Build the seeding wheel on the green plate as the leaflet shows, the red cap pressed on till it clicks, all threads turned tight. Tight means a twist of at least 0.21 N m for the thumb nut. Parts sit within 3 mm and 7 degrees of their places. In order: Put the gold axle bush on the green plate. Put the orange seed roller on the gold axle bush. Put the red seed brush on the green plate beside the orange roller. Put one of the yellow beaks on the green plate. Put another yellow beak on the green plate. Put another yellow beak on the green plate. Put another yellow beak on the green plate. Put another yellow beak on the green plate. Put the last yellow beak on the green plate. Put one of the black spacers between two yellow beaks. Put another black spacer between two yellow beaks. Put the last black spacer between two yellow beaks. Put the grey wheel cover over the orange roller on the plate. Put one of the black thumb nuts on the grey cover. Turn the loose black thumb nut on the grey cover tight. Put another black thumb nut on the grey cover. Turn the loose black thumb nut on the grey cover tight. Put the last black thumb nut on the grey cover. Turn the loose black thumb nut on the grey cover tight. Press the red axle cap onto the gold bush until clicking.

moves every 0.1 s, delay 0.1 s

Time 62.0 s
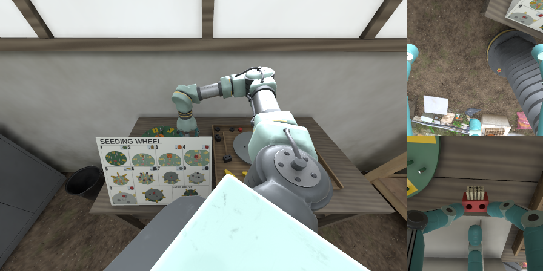C546 R473631363502600490590494456029t500476646i522513646m484509644e537555363 L379561265500600500563500577142t500582647i571459647m429459647e380518196 E450546

R415498511501501501500
R418501510
R427507508501501500500
R440514507
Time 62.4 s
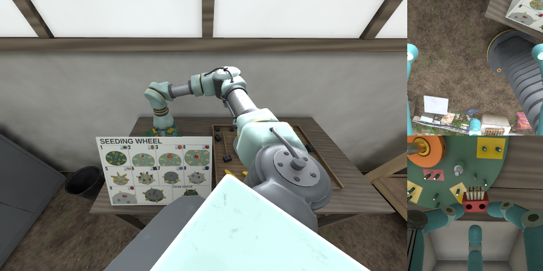C546 R446631366502600491589494456029t500476646i523512646m484509644e511556360 L379560265500600500563500577142t500582647i571459647m429459647e380518196 E450546

R462520504
R481523502
R494518500
Ri494494497
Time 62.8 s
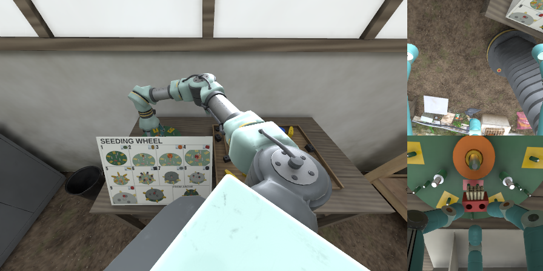C546 R434637368502600491589494455029t500476646i523512646m484509644e500561357 L379561265500600500563500577142t500582647i571459647m429459647e380518196 E450546

hold
hold
hold
R501500498500503501500
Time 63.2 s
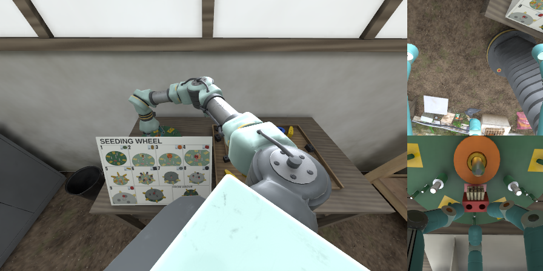C546 R433639368502600491589494455029t500476646i522513646m484509644e499562356 L379560265500600500563500577142t500582647i571459647m429459647e380518196 E450546

R501501498501505501500
R501505498
R501508498
R501512499
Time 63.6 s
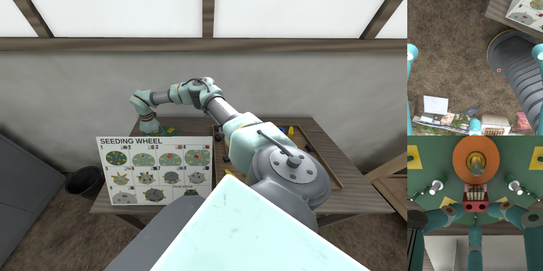C546 R433640368501600492587495451029t500476646i522513646m484509644e500563357 L379560265500600500563500577142t500582647i571459647m429459647e380518196 E450546

R501514499500501500500
R501514499
R501511498
hold
